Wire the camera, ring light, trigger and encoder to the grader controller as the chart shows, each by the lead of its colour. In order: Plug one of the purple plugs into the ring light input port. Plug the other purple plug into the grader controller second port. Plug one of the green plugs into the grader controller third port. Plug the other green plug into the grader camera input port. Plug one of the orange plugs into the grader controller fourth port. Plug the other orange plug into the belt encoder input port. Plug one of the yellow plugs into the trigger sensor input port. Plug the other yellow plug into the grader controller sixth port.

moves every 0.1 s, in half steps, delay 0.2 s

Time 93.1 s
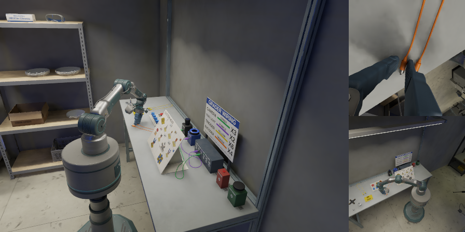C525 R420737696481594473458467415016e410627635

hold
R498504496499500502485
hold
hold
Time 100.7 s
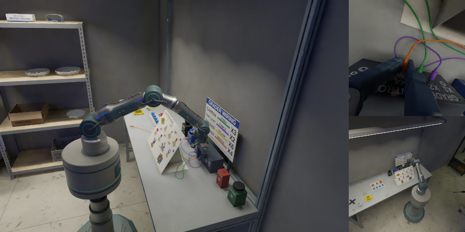C525 R551728562498599511468489594012e473611549

R513498506
R513498506
R513498506
R515498507
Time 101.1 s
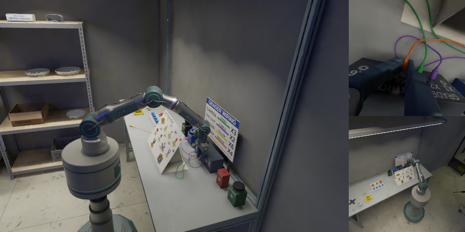C525 R552728562497599510469489594012e474612549

hold
R508498503
R503496502
R500496500
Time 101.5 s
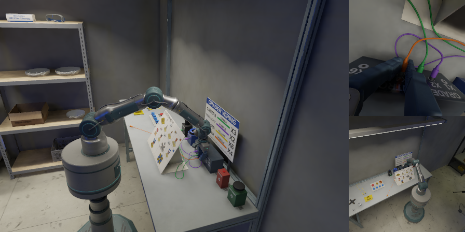C525 R553728563497599510469489594012e475613549

R496496499
hold
R494496498
hold
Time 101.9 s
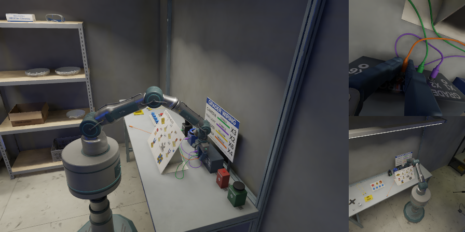C525 R553728563498599511468489594012e474612549

hold
hold
hold
hold
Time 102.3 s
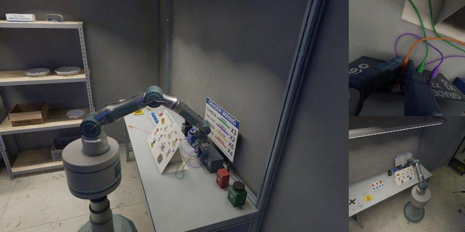C525 R553728563499599511468489594012e474611549

hold
hold
hold
hold
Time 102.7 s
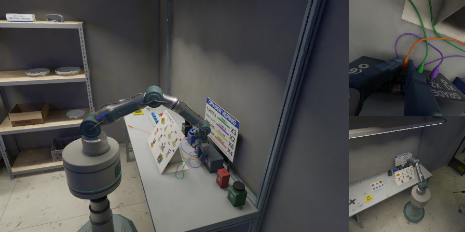C525 R553728563499599511468489594012e474611549

hold
hold
hold
hold
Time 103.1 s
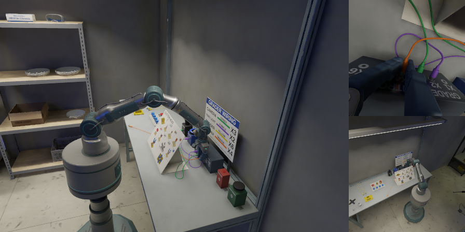C525 R553728563499599511468489594012e474611549

hold
hold
hold
hold
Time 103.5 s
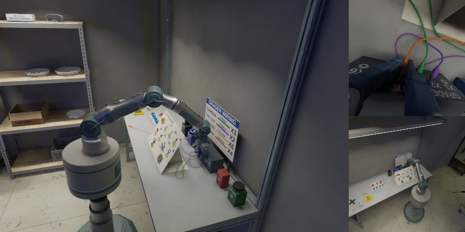C525 R553728563499599511468489594012e474611549

hold
hold
hold
hold
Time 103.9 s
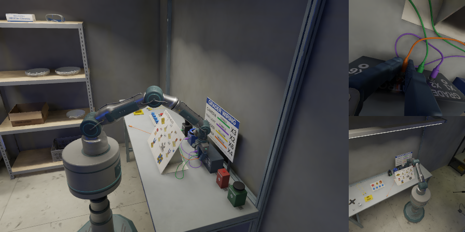C525 R553728563499599511468489594012e474611549

hold
hold
hold
hold
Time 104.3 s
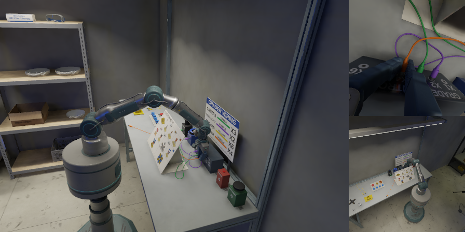C525 R553728563499599511468489594012e474611549

hold
hold
hold
hold
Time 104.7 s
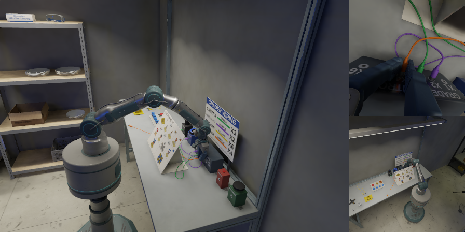C525 R553728563499599511468489594012e474611549

hold
hold
hold
hold
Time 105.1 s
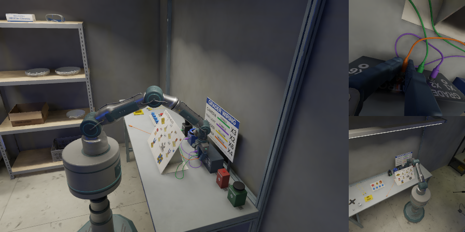C525 R553728563499599511468489594012e474611549

hold
hold
hold
hold
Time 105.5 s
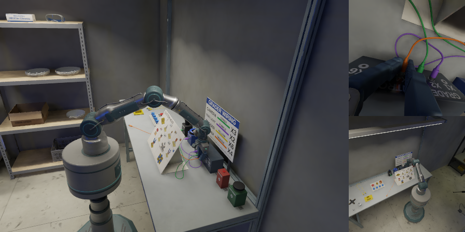C525 R553728563499599511468489594012e474611549

hold
hold
hold
hold
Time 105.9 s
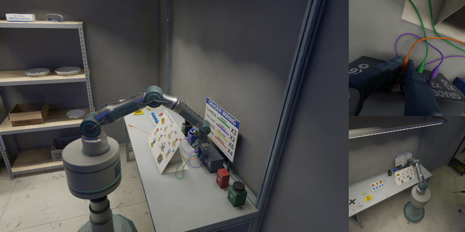C525 R553728563499599511468489594012e474611549

hold
hold
hold
hold
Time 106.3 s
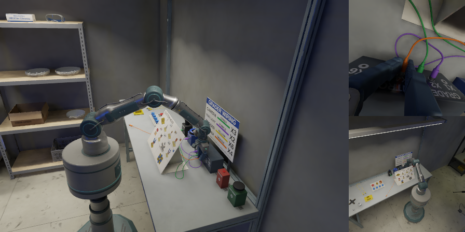C525 R553728563499599511468489594012e474611549

hold
hold
hold
hold
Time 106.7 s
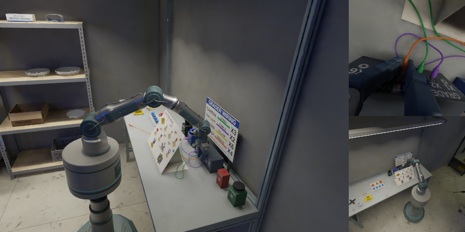C525 R553728563499599511468489594012e474611549

hold
hold
hold
hold
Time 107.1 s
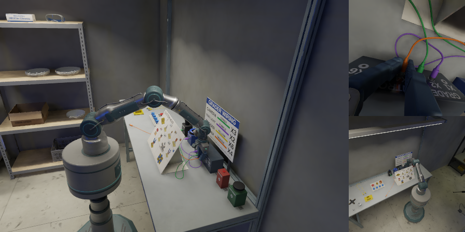C525 R553728563499599511468489594012e474611549

R497496500
hold
hold
hold
hold
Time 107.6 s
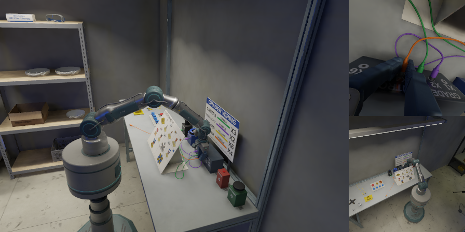C525 R553728563498599511468489594012e474612549

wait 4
R497498500500500500510
R497498500500500500506
hold
hold
hold
R497496500
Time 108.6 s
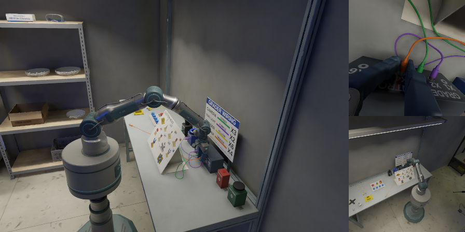C525 R553728563498599511468489594018e474612549

R497492500
R497482500
R497470498
R499458494
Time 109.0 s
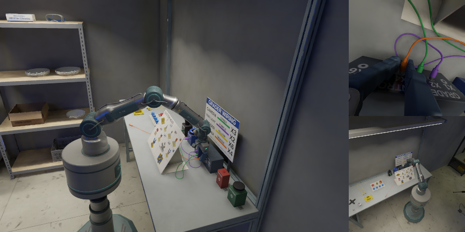C525 R553727563498599511468489594018e474612549

R499452492500500500504
R498452493
R495460493
R495476496
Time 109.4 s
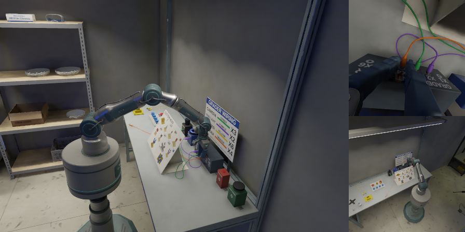C525 R553720562498599511468489594019e472608549

hold
hold
hold
hold
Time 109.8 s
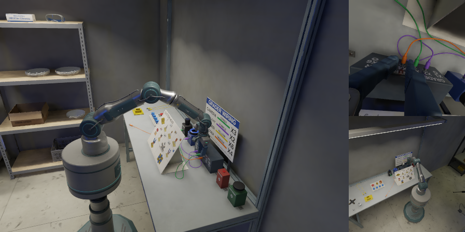C525 R552715561498599511468489594022e470605548

hold
R498480503501494496500
R495462509502488491500
R491442528501480486500
R483432548501476483500
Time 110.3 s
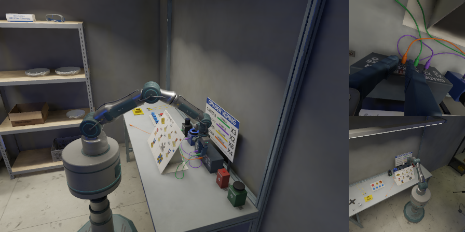C525 R552714561499599511467489594022e470604548

R474424566499472482500
R463420573499472482500
R455422574499470482500
R449424572498470483500
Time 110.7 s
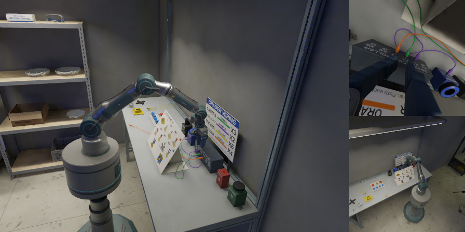C525 R550701570509599512451494587022e461592552

R443430570498470483500
R436432569498470486500
R431434568498468486500
R430436567497468488500
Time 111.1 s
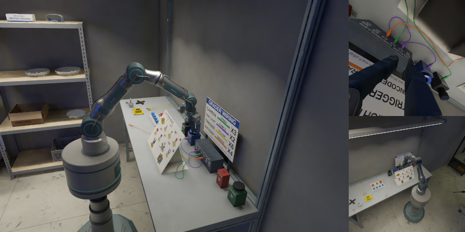C525 R540686586519597513433503575022e446578557

R425442566497468490500
R424446568497468490500
R421450568497468490500
R417454567496468492500
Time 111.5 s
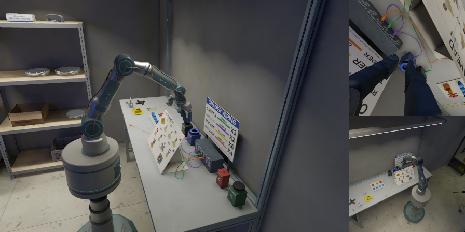C525 R525674600525595516419512557022e430569560

R414462567497468495500
R413472569495466496500
R412484570495466496500
R410494572495466496500
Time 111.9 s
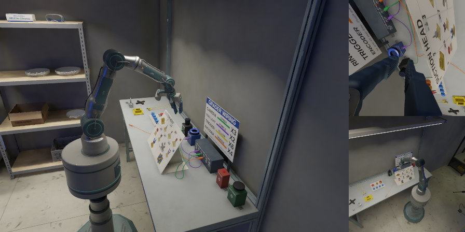C525 R509665615528594519409519537022e417563560

R409508571494466498500
R410518569493466499500
R411530568492466501500
R412536566493468502500
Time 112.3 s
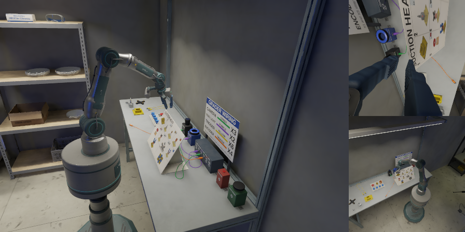C525 R491664630526594521404524512022e408561562

R414542564493468502500
R417546564492468504500
R419552564491468505500
R422554563491468505500
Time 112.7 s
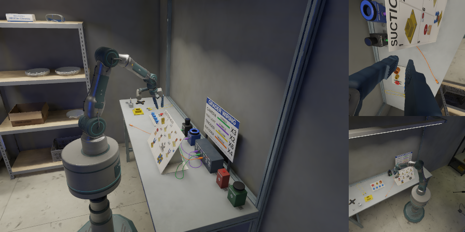C525 R473671644521596521404524488022e406562569

R421556562489470507500
R420556559488470509500
R422558561487470510500
R423560559487470510500
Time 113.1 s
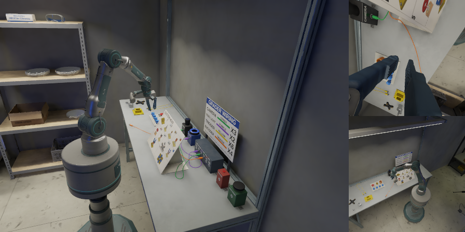C525 R457683658513598517408519465022e407566581

R423560559486472512500
R423560559484472513500
R424560558484472518500
R424562558482472519500
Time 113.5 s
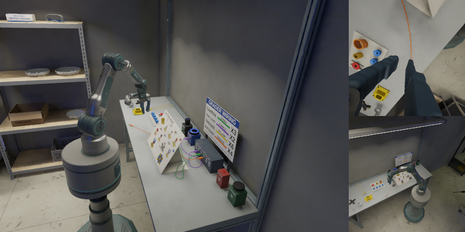C525 R441695671504600508417508445022e407575596

R424562555482474519500
R424562555481474521500
R426560552481476521500
R432558548481478521500
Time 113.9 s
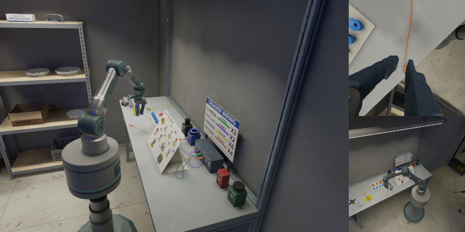C525 R426709683491599494430489430022e407590614

R444556532486484517500
R460552515491490511500
R479532501498496506500
R490512500
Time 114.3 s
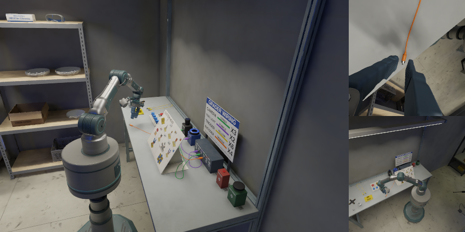C525 R413721694479595478444470423022e405610629

R498498499502500501500
hold
hold
hold
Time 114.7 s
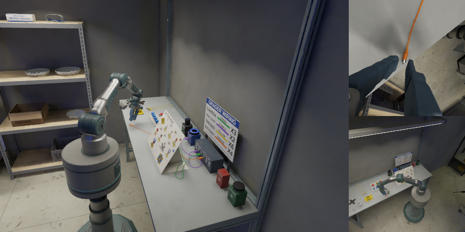C525 R410726694477594476447467422022e405615631

hold
hold
hold
R498496496
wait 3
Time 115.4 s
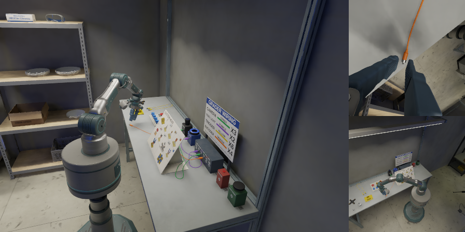C525 R410726694477594476447467422022e405615631

R501518486
R504538475
R501540476
R496530486
R492522491
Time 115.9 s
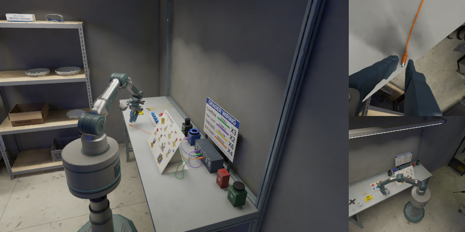C525 R411730692477594476447467422022e406615631

R492518494498500499495
R494514495
R495512496
R498508496
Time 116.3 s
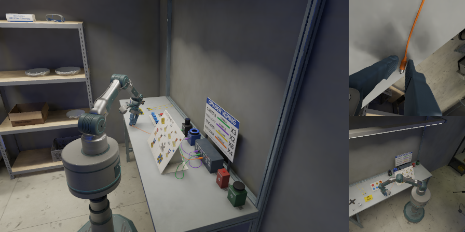C525 R410736690477594476447467422022e406617632

R498506496
hold
hold
R498502496500500500484
